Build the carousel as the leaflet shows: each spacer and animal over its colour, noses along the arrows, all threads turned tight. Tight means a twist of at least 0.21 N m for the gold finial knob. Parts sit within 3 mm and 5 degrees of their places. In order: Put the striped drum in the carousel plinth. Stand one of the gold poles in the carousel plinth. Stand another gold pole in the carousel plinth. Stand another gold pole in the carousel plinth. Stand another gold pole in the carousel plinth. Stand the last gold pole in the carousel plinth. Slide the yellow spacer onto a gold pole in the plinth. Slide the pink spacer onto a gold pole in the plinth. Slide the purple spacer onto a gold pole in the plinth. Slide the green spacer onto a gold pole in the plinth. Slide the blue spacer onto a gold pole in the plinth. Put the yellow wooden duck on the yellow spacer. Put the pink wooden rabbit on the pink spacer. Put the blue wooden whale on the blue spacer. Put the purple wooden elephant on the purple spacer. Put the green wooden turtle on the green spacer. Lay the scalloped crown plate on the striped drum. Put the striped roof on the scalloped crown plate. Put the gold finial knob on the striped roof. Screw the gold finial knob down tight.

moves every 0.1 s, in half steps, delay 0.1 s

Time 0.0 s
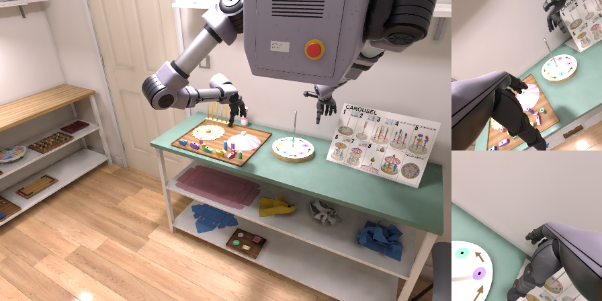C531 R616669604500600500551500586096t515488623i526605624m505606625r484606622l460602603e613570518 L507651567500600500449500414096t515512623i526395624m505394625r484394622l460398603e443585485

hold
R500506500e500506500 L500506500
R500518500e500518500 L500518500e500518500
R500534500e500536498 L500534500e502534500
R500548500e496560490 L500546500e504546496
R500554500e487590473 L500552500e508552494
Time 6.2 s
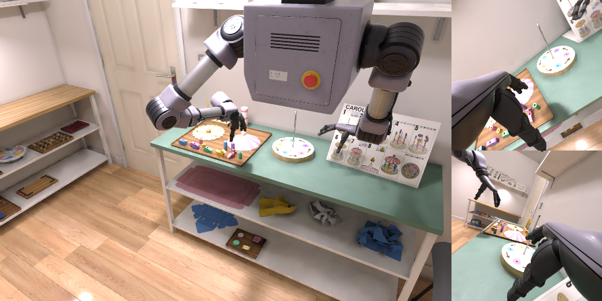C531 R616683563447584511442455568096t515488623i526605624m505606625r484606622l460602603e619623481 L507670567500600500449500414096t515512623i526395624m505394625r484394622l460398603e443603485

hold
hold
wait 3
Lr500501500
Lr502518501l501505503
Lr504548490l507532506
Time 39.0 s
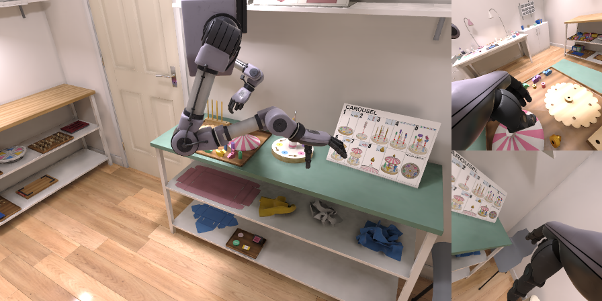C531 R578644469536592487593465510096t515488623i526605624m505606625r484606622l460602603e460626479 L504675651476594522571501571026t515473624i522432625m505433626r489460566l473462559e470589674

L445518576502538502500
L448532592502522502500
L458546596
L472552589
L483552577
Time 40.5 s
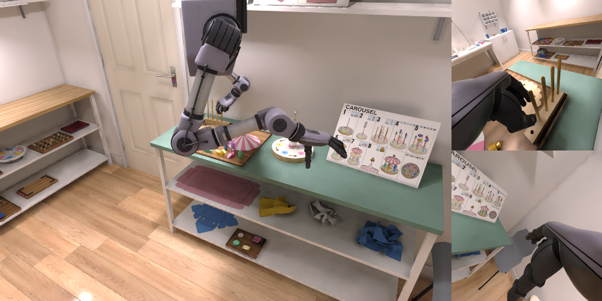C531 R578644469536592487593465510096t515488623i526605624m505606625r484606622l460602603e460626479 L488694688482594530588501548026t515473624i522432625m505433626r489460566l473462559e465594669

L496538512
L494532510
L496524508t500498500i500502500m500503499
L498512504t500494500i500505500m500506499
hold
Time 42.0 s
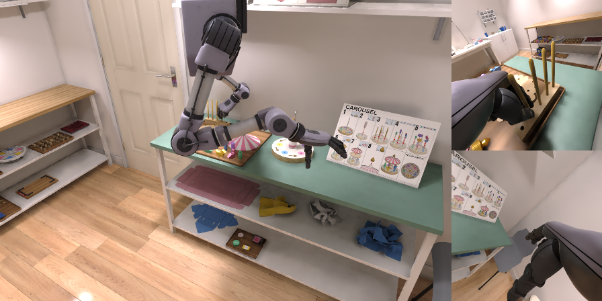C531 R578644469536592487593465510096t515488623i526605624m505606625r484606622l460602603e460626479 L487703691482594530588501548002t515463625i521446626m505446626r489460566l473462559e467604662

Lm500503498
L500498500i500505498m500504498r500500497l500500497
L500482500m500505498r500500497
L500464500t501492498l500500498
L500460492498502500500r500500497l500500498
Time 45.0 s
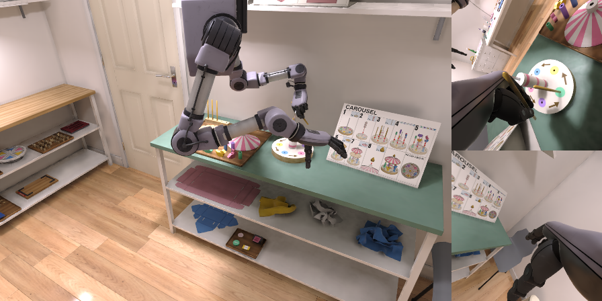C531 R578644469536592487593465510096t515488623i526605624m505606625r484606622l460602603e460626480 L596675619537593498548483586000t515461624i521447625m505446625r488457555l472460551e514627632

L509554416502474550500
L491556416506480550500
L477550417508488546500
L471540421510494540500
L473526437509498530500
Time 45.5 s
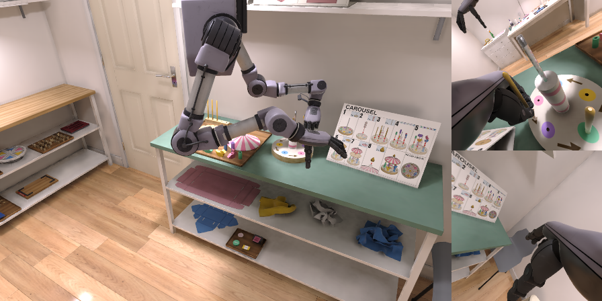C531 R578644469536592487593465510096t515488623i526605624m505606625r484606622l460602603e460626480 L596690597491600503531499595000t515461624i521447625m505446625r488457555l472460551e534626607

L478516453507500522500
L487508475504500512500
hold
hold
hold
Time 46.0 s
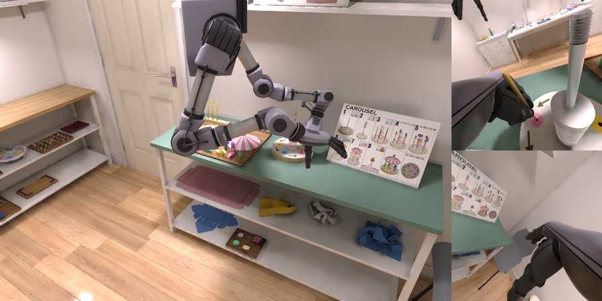C531 R578644469536592487593465510096t515488623i526605624m505606625r484606622l460602603e460626479 L591693586474596508530500595000t515461624i521447625m505446625r488457555l472460551e539623598

L498508500498500498500
L494518500496500498500
L494518502
L500512500
L502510500
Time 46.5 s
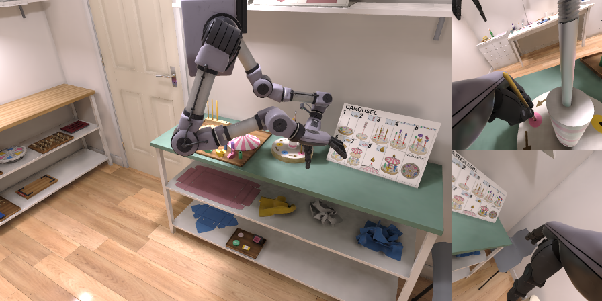C531 R578644469536592487593465510096t515488623i526605624m505606625r484606622l460602603e460626479 L590696586475596507530501595000t515461624i521447625m505446625r488457555l472460551e539623599

L500510500
L500506500
hold
L500500500
hold
L500502500
L500510500498500500500
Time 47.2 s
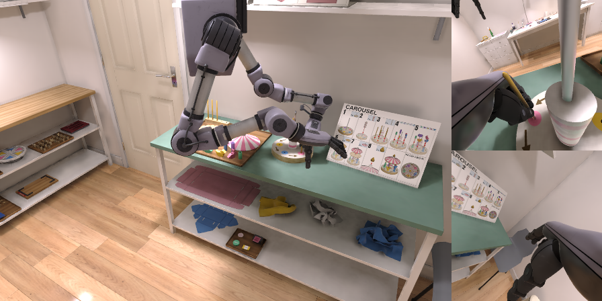C531 R578644469536592487593465510096t515488623i526605624m505606625r484606622l460602603e460626479 L590698586475597506530501595000t515461624i521447625m505446625r488457555l472460551e540623599

L500516502
L500516502498500498500
L500512500t501494498i500503499m500504497
Lt500498499i500501499m500502499
Lt500501500i500499500m500499500
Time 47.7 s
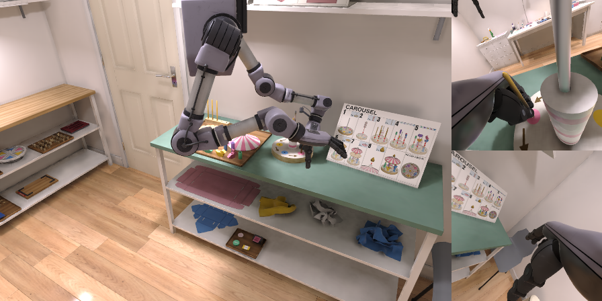C531 R578644469536592487593465510096t515488623i526605624m505606625r484606622l460602603e460626479 L590701586475597505530503595000t515461624i521447625m505446625r488457555l472460551e541622599

hold
Lt500501500i500499500m500498500
Lt500501500i500499500
Lt500503500i500497500m500496501
Lt500506500i501490500m500493501r500501503l500501502
Lt500506500i501491500r500503506l500501504
Lt500504500i501494500m500496500r500502507l500501505
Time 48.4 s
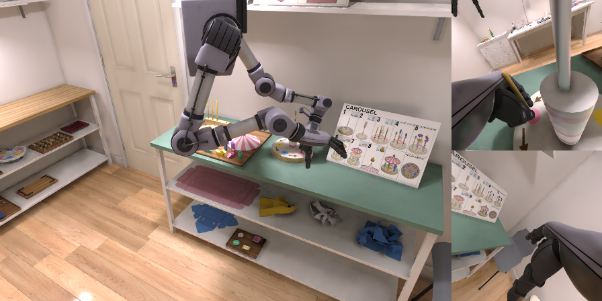C531 R578644469536592487593465510096t515488623i526605624m505606625r484606622l460602603e460626479 L590702586476597505530502595009t515465624i521443625m505441625r488457556l472460551e541622599

Li500499500r500502506l500501505
Lr500500505l500501504
L502496500l500501504
L506478498r500500502
L512456496t500501500i500499500m500498500
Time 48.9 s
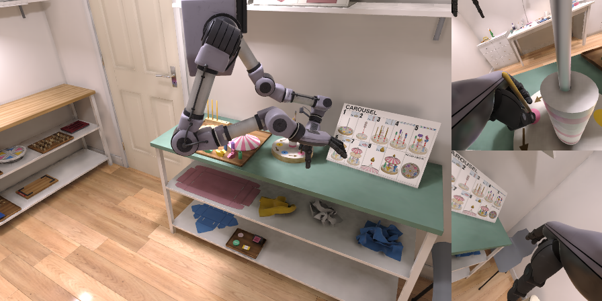C531 R578644469536592487593465510096t515488623i526605624m505606625r484606622l460602603e460626479 L590701586476597505530502595017t515469624i522437625m505437626r489460565l473462559e541622599

L520444493498502496500t500504500i500496500m500495500
L526444493499506486500
L534464503501512470500i500497500
L535486523506516456500
L527500563514514459500
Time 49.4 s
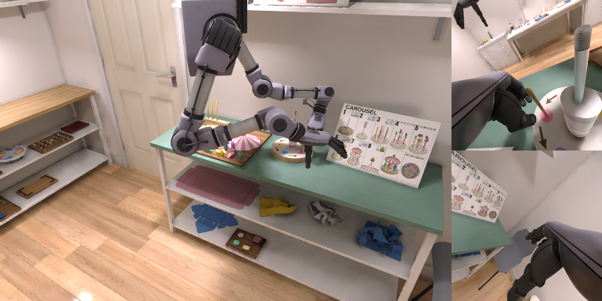C531 R578644469536592487593465510096t515488623i526605624m505606625r484606622l460602603e460626479 L597689586488599506535499594025t515473624i522433625m505433626r489460566l473462560e537624598

L516504601521506467500
L503504620525500475500
L493502624525498481500
L489498622525498485500
L487492620527498487500
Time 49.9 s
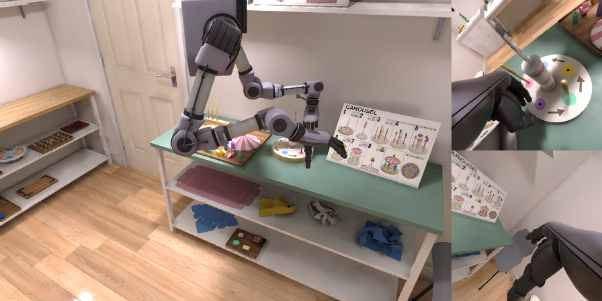C531 R578644469536592487593465510096t515488623i526605624m505606625r484606622l460602603e460626479 L601689612517596524536471589026t515473624i522433625m505432626r489460566l473462560e527629609

L471492615524496493500
L452500608520494499500
L428516593516498505500
L409530574510504510500
L399536564505508514500
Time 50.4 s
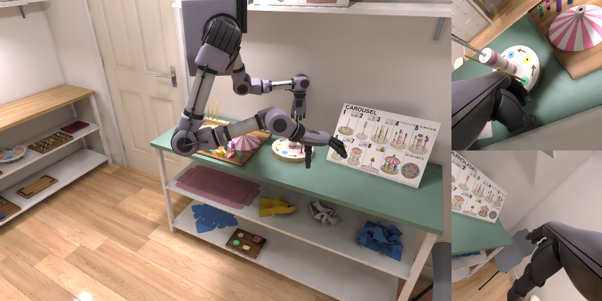C531 R578644469536592487593465510096t515488623i526605624m505606625r484606622l460602603e460626479 L590689643520588543532453582026t515473624i522433625m505432626r489460566l473462560e514629627

L397536562503510516500
L393534562501512516500
L392530558501514518500
L390526556499516518500
L388522553499516518500
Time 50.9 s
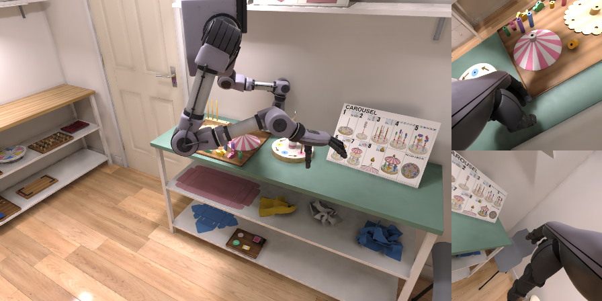C531 R578644469536592487593465510096t515488623i526605624m505606625r484606622l460602603e460626479 L562698659512589544547456577026t515473624i522433625m505432626r489460566l473462560e495625641

L386516555499518518500
L388512551497518520500
L388504551495518520500
L388498551495518520500
L386492551495520522500
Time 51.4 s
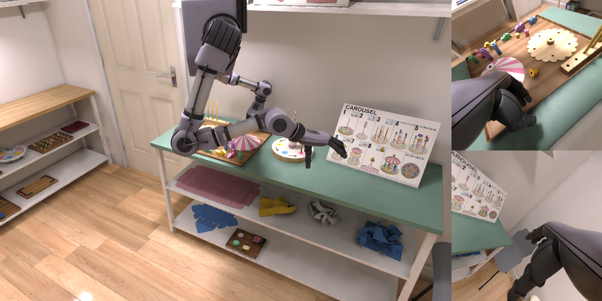C531 R578644469536592487593465510096t515488623i526605624m505606625r484606622l460602603e460626479 L530703673503591541565467568026t515473624i522433625m505432626r489460566l473462560e478615654

L388488547493520522500
L388480545491518522500
L388474545491518524500
L398472542491518522500
L411472534491516520500
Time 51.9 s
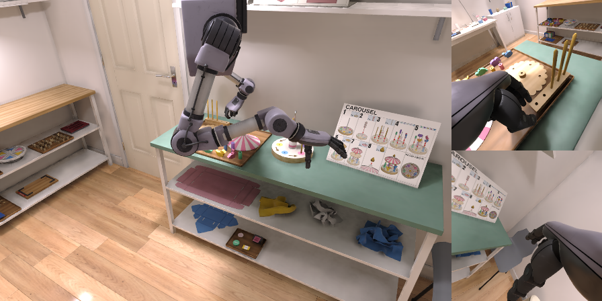C531 R578644469536592487593465510096t515488623i526605624m505606625r484606622l460602603e460626479 L498698686492593535582486556026t515473624i522433625m505432626r489460566l473462560e467598667

L431474525491512518500
L451480518493508514500
L476490509
L492496504500502502500
hold
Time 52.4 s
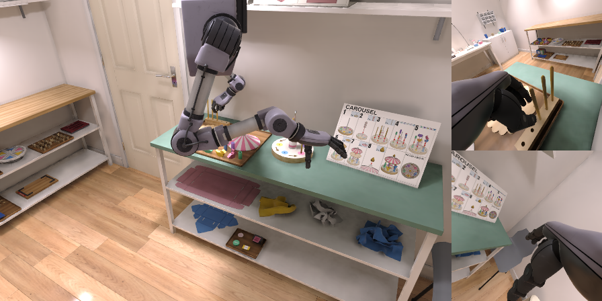C531 R578644469536592487593465510096t515488623i526605624m505606625r484606622l460602603e460626479 L481692692483594530588501547026t515473624i522433625m505432626r489460566l473462560e465587673

hold
L498518504
L496534510
L494540510498498502500
L496538512
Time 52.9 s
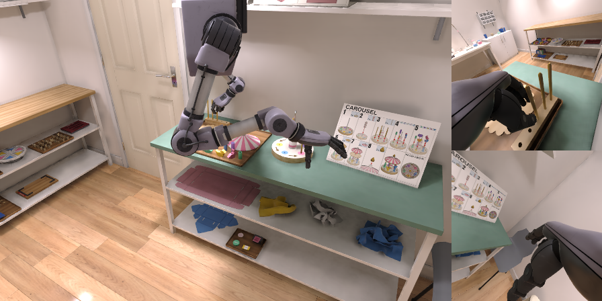C531 R578644469536592487593465510096t515488623i526605624m505606625r484606622l460602603e460626479 L480697694483594530588501547026t515473624i522433625m505432626r489460566l473462560e464594668

L496532510
L496524506t500497500i500502500m500502500
L498512504t500494500i500505500m500506500
hold
Lt500495500i500505500m500506500
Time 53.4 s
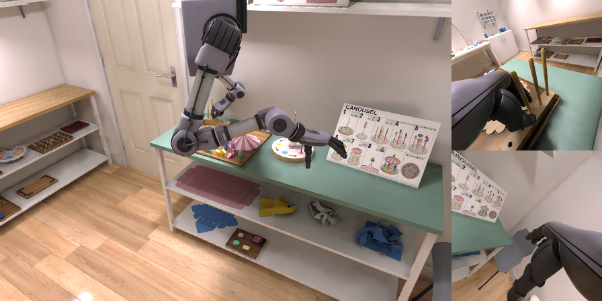C531 R578644469536592487593465510096t515488623i526605624m505606625r484606622l460602603e460626479 L479704695482594529588502548021t515471624i522435625m505434626r489460566l473462560e466601664

Lt500496500i500505500m500506500
Lt500496500i500505500m500506500
Lt500496500i499506500m500506500
Lt500495500i499506500m500506500
Lt500495500i499506500m500506500
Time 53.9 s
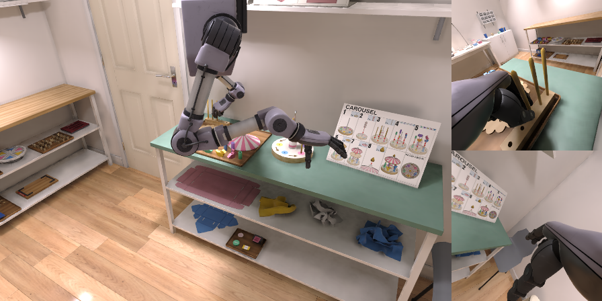C531 R578644469536592487593465510096t515488623i526605624m505606625r484606622l460602603e460626479 L479704695482594529588502548006t515464624i521443626m505444626r489460566l473462560e465601664

Lt500499499i500502499m500501499
Lt501494498i500503498m500502498r500500499l500500499
Lt501492497i500504498r500500497l500500497
L500496500
L500480500m500503499r500500497
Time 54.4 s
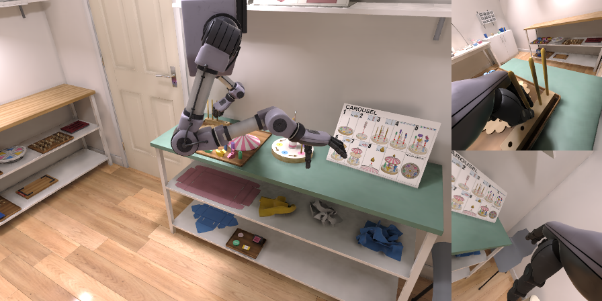C531 R578644469536592487593465510096t515488623i526605624m505606625r484606622l460602603e460626479 L479704695482594529588502548001t515462624i521445625m505447625r489460565l473462559e465601664

L500464500t501495499r500500497l500500498
L498456496500496500500t501494498l500500498
L499454484500488500500t501493498r500500497l500500498
L502458456498474500500t501492497i500505498l500500498
L505464428498460500500r500499497l500499498
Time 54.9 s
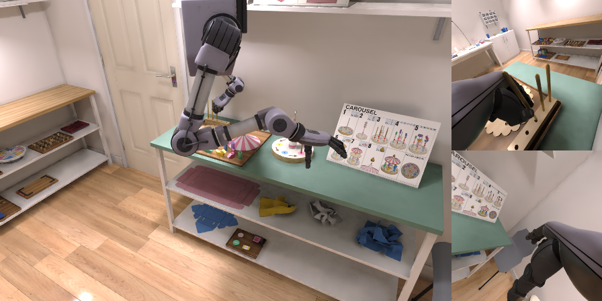C531 R578644469536592487593465510096t515488623i526605624m505606625r484606622l460602603e460626479 L479694694481594529586501551000t515461624i521445626m505448625r489460560l473462555e465589672

L510474404498450498500l500499498
L513482388498442498500i500506498r500499498l500499498
L515490383498440500500r500499499l500499498
L517494381496440500500
L521496381496440498500
